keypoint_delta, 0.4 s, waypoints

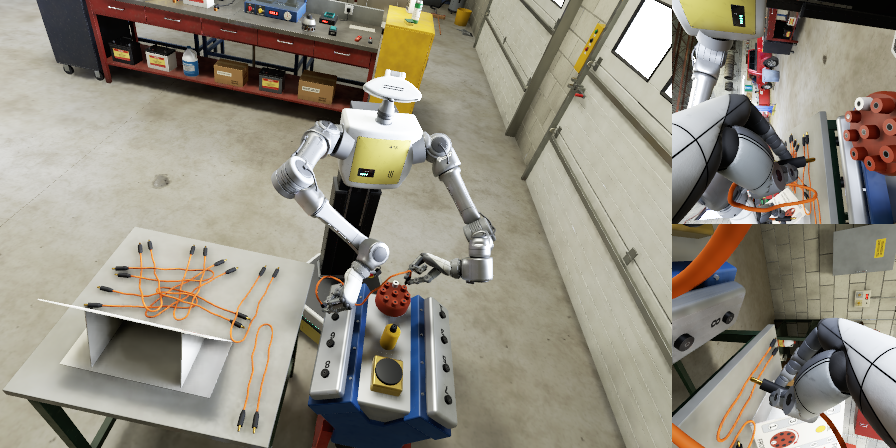R 116 1026 750, -71 70 -1, 3 1 -100, 0, tips 17 39 134, 18 59 135, 7 49 68, -11 47 60. L 395 992 869, -71 65 -27, 47 15 -87, 0, tips 17 -41 133, 17 -61 135, 7 -48 68, -12 -47 60. Base. Camera 1200, 10 66 74, 99 -14 0

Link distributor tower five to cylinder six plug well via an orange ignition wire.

R489569499505505470505498470t504536483i507466480m500500500r500499500 L486557506499490485500495487t502470486i507533482m500500500r500501500 B500500500
